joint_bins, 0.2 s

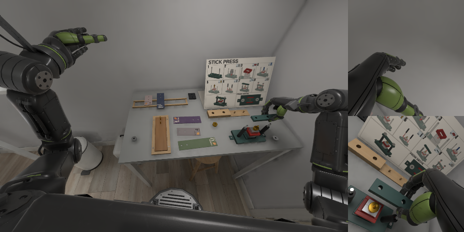R joints 25 41 10 103 48 -94 -8, 490 -404 149, 0 -1 -100, 98 20 0, 23, tips 15 26 124, 24 64 125, 6 64 125, -10 42 56, -22 42 51. L joints 38 35 9 137 25 -88 111, 492 299 457, 85 -53 -5, -53 -85 4, 96, tips 15 12 123, 21 -106 124, 4 -106 125, -13 -107 122, -28 -104 102. Torso joints 464. Base. Camera 99 7 577, 63 6 -78, 10 -100 0

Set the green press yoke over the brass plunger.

114 124 131 156 124 122 145 20 128 128 128 128 128 128 128 128 128 128 128 128 128 128 128 128 128 128 128 128 128 128 255 128 128 128 128 128 128 128 128 128 128 128 128 128 128 128 128 128 128 128
